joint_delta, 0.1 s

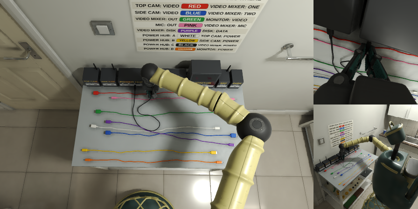R joints 95 33 76 90 -86 -78 59, 819 -103 45, 0 0 -100, -5 -100 0, 11. Torso joints 616. Base. Camera 371 -115 1119, 33 -1 -94, -4 -100 0

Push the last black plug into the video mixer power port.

R500493498483503502489489 B500500500
